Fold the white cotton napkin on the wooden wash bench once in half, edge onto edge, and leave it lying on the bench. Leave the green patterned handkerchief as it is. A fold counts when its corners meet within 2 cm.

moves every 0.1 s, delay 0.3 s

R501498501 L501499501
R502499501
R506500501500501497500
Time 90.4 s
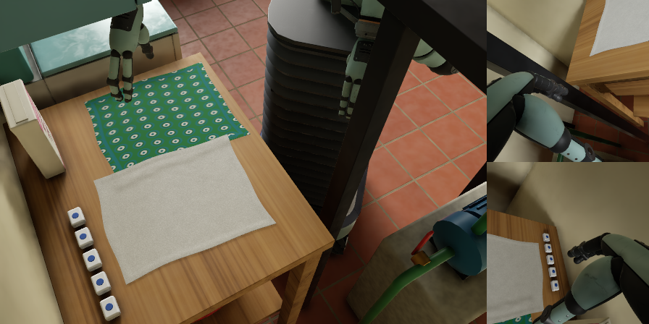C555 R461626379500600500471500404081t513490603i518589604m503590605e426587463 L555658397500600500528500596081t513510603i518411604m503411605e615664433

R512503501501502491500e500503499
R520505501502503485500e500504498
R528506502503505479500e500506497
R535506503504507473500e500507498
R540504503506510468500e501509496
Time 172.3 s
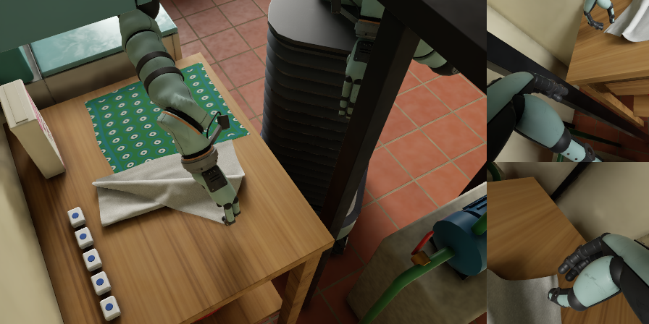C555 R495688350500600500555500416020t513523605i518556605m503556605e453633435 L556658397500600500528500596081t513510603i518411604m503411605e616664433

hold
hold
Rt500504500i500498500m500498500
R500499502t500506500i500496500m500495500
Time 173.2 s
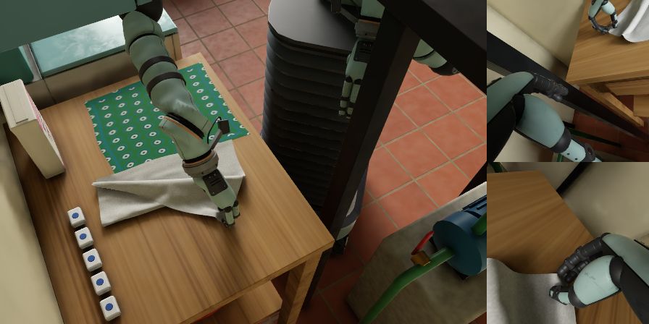C555 R495691351500600500555500416013t513527605i518553605m503552605e453634436 L556658398500600500528500596081t513510603i518411604m503411605e616664433

R499501503t500505500i500495500m500495500
R499502503t500505500i500495500m500495500
R499502503t500506500i500495500m500495500
R499502503500499500500t500506499i500494499m500495500
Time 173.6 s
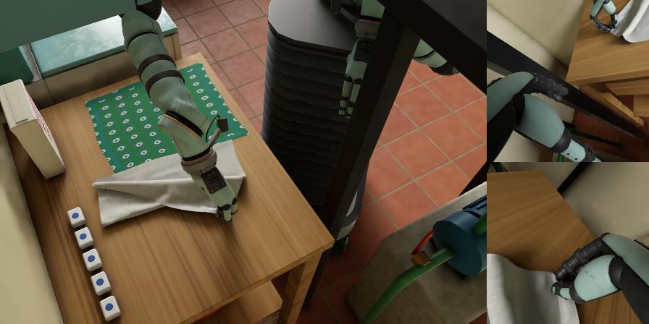C555 R494691352500600500555500416001t513532605i518547605m503546605e452634437 L556658398500600500528500596081t513510603i518411604m503411605e616664432

Rt500505499i500494498m500496500
R500502502t500505498i499496498m500499499
Rt501510496i499493497m500498498
Rt501515495i498490496m500497498
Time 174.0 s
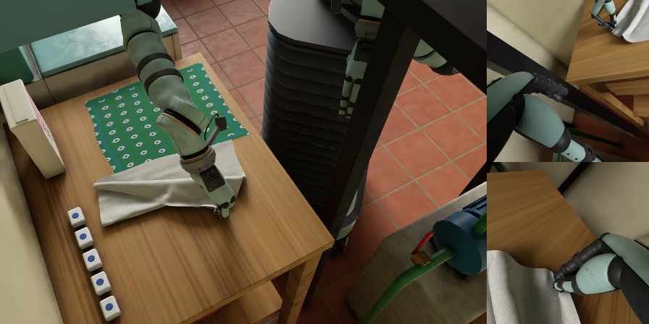C555 R493691353500600500555500417000t513537605i518543606m503540605e452634437 L556658398500600500528500596081t513510603i518411604m503411605e616664432

hold
hold
hold
Rt503514495i500489496m501496498
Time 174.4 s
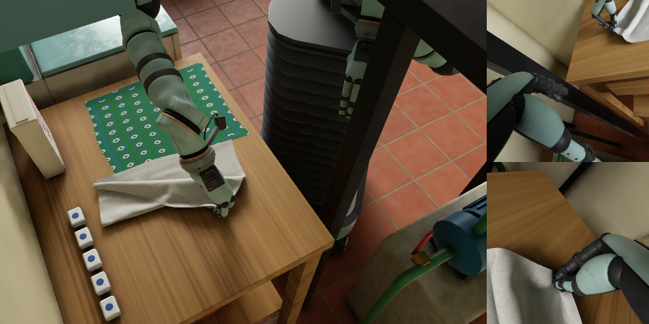C555 R493692353500600500555500417000t512538604i518543606m503540605e452634438 L556658398500600500528500596081t513510603i518411604m503411605e616664432

hold
R500498500
R499495498i499489496
R498490498500502500500
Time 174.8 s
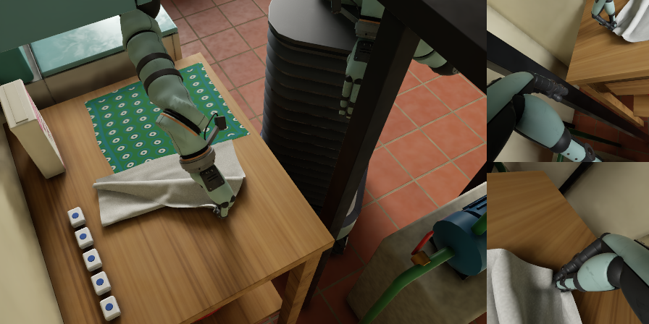C555 R493692353500600500555500417000t511539605i518543606m503539605e452634438 L556658398500600500528500596081t513510603i518411604m503411605e616664433

R498483499500506500500m501495498
R498479502499510500500
R499478508499512500500t503513495
R500481513500512500500
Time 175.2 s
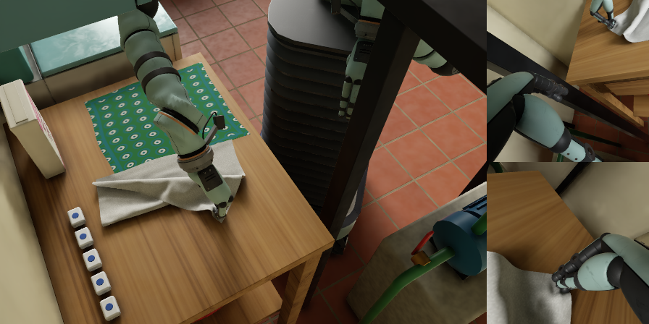C555 R492688352500600500552500414000t512540604i520541605m503539605e451632437 L555658397500600500528500596081t513510603i518411604m503411605e616664433

R501486514500511500500
R500490511500508500500t500497500i497501500m500503500
R500495506
R501498502
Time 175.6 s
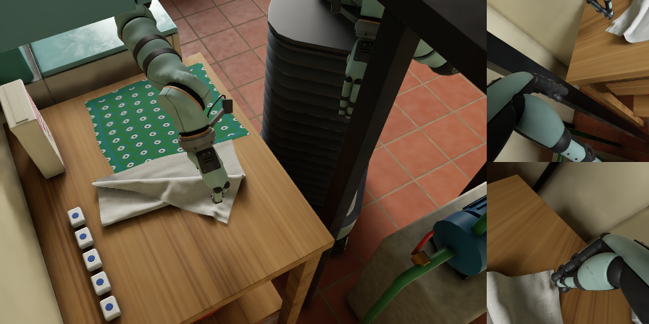C555 R492680357500600499536499407000t512541604i520541605m504538605e447632442 L556658398500600500528500596081t513510603i518411604m503411605e616664433

Rt501499500i499497499
Rt501500499m499502501
Ri500497499
hold
Rt501501499i500497499
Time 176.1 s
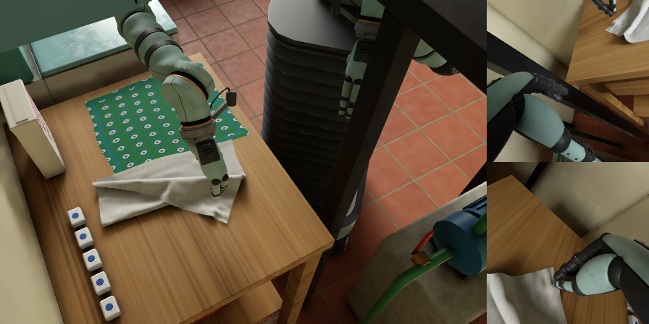C555 R491679358500600500533500406000t512539604i518544606m504540604e447632444 L556658397500600500528500596081t513510603i518411604m503411605e616664433

Ri500497499
R501500499t501499500i500499500m499504501
R502502496500498500500t500490501i500507501m499511502
R502505494500497500500t500481501i501515501m499517502
R502508494500496501500t500479501i501516501m499517501
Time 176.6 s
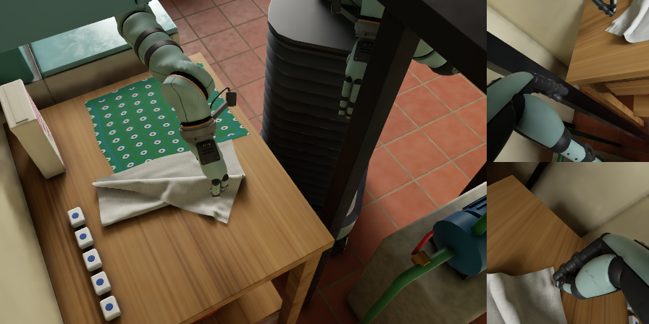C555 R491679358500600500533500406000t512539603i519543606m503540604e447632444 L556658397500600500528500596081t513510603i518411604m503411605e616664433

R502511495500495501500i500514499m500513500
R502514496500494500500t500493500i499508498m501507499
R502515497500495500500i499503499
R501513499
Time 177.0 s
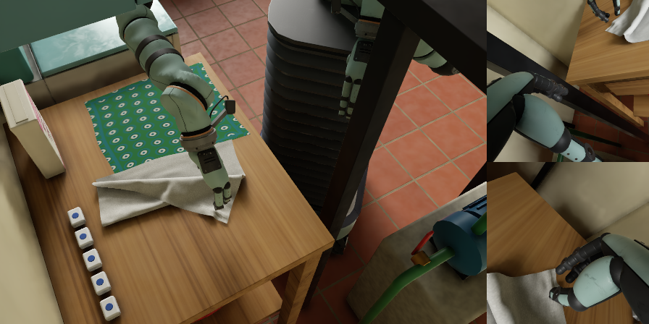C555 R492684355499600500539500408027t512519604i520559607m502559606e449633441 L556658397500600500528500596081t513510603i518411604m503411605e616664433

R501510500500499500500i499500500
R501507501t501501500i499499499m501499500
R501504501
R501501501
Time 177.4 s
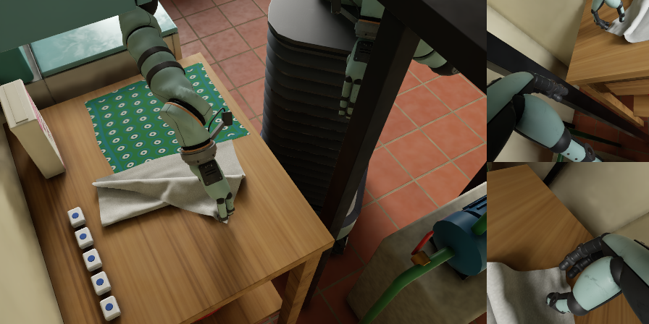C555 R492690354500600500543500410032t512517604i519562606m503562605e451634440 L556658397500600500528500596081t513510603i518411604m503411605e616664433

hold
hold
R500500501t500504500i500496500m500495500
R499500502
R499500504
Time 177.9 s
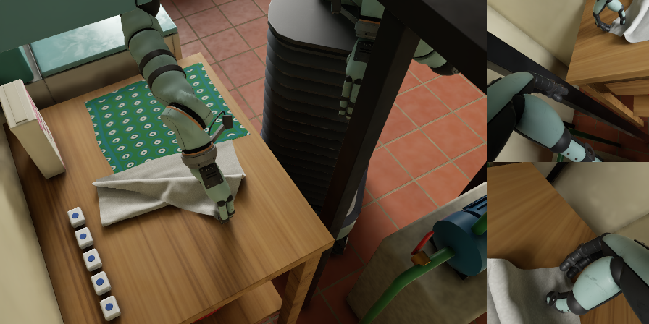C555 R492691354500600500544500410030t513518604i518561605m504561605e451635440 L556658398500600500528500596081t513510603i518411604m503411605e616664433

R499500504t500503500i500496500m500495500
R499500504t500503500i500496500
R499501504i500496500m500496500
R499501503t500503500i500496500m500496500
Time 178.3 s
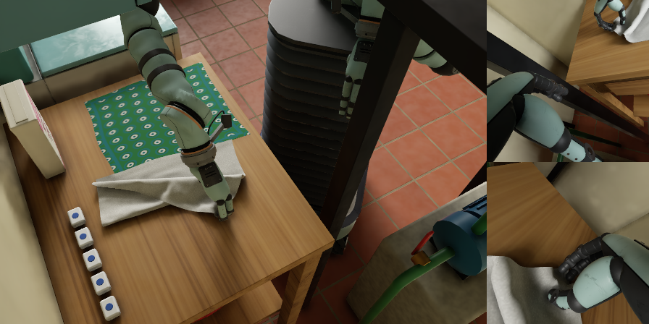C555 R492692355500600500544500410021t513522604i518557605m504555605e451635441 L556658398500600500528500596081t513510603i518411604m503411605e616664433

R499500503t500503500i500496500m500496500
R499500504i500496500m500496500
R499501504t500503500i500496500m500496500
R499501504t500503500i500496500m500496500
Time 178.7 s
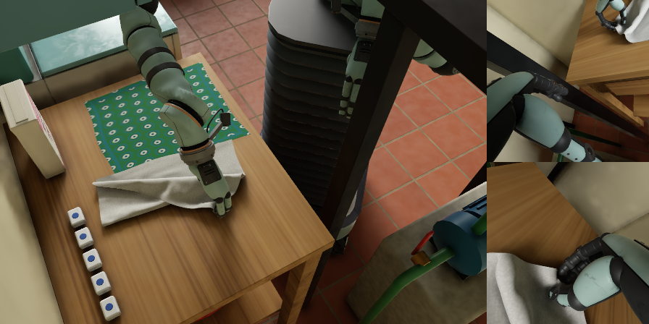C555 R491692356500600500544500410013t513525604i518552605m504550605e450635442 L556658398500600500528500596081t513510603i518411604m503411605e616664433

R499501504t499503500i500496500m500496500
R499501504t499503500i500496500m500496500
R498501504t500503500i500496500m500496500
Rt500503500i500496500m500496500
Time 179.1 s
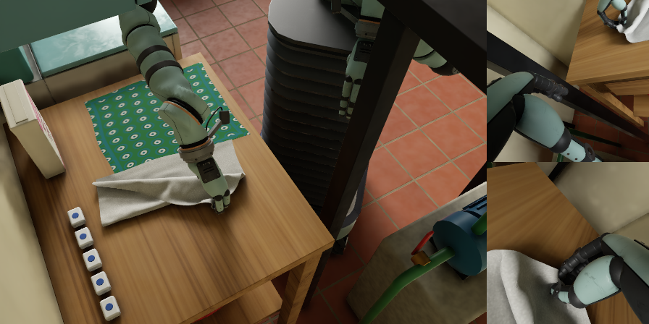C555 R491692357500600500544500410005t513529604i518548605m504545605e450635443 L556658398500600500528500596081t513510603i518411604m503411605e616664433

Rt500504500i500496500m500496500
Ri500495499m500496500
Rt500505500i500495499
Rt500503500i500495499
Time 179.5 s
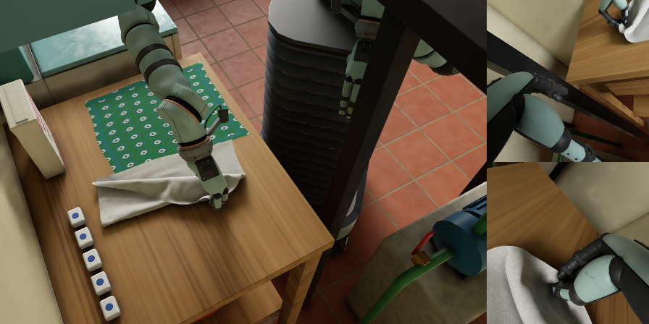C555 R491691358500600500544500410000t513531604i518544605m504541605e449635443 L556658398500600500528500596081t513510603i518411604m503411605e616664433

Ri500497499m500499499
R500499501t501508497i499495498m500497498
Rt501513496i498492497m500495498
Rt501517494i498491496m500494498
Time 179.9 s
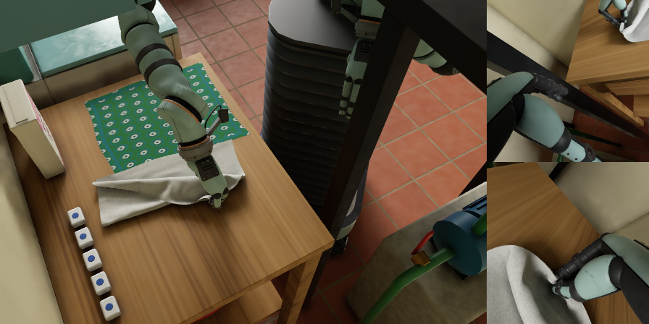C555 R491691358500600500544500410000t513531605i518543606m504540606e449634443 L556658398500600500528500596081t513510603i518411604m503411605e616664433

R500496498
R500491496500501500500
R502485495500504500500
R502481497500507500500
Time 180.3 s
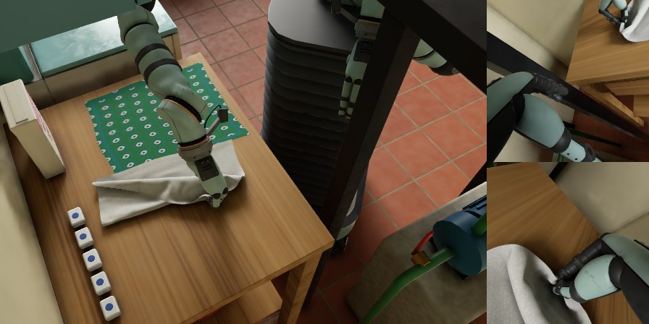C555 R490691358500600500544501410000t512532605i517543606m502539606e449634443 L556658398500600500528500596081t513510603i518411604m503411605e616664433

R503480502500509500500t502515495
R503482508500509500500
R502486511500508500500m502495497
R502490510500506500500
